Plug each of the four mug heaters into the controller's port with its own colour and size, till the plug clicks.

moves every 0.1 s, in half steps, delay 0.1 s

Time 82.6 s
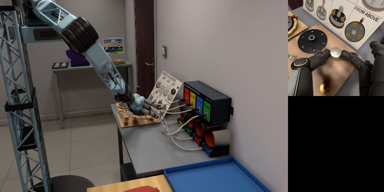C519 R496647627546563562581498442024t500474675i530595676m500522678r470594676e431519512

hold
hold
R499504502
R499508502
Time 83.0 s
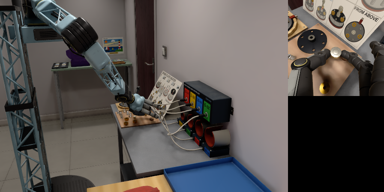C519 R496647626546563562581498442024t500474675i530595676m500522678r470594676e431519512

R500510500
R501510498
R500508500
R499506502
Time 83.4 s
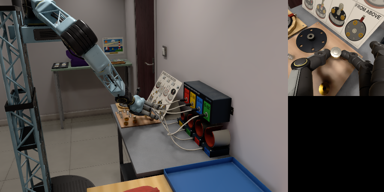C519 R496650627546563563581498442024t500474675i530595676m500522678r470594676e430521512

R500504500
R498504499
R498504499
R500504500
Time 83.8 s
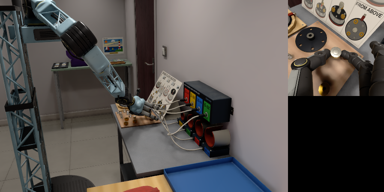C519 R496651627546563563582498442024t500474675i530595676m500522678r470594676e430523513

R500504500
R500504500
R500504500
R500502500
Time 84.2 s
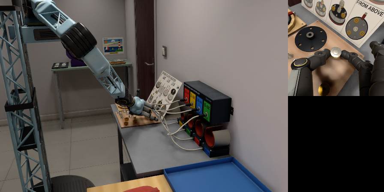C519 R496652627546563563582498442024t500474675i530595676m500522678r470594676e430524513

R500502500
R498504499
R498504499
R500498500
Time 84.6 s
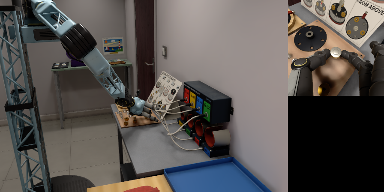C519 R496653627546563562581498442024t500474675i530595676m500522678r470594676e429525513

hold
hold
hold
hold
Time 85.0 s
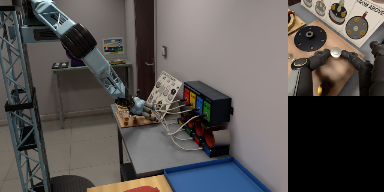C519 R496653627546563562581498442024t500474675i530595676m500522678r470594676e429525513

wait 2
R498500499
Rt500508498m500487496
R500500500t500503499m500496499
Rt500499500m500501500
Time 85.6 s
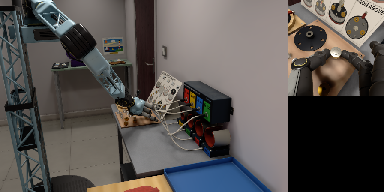C519 R496653626546563562581498442024t500474675i530595676m500522678r470594676e429525513

hold
Rt500499500
Rt500499500m500500499
Rt500498500m500501500
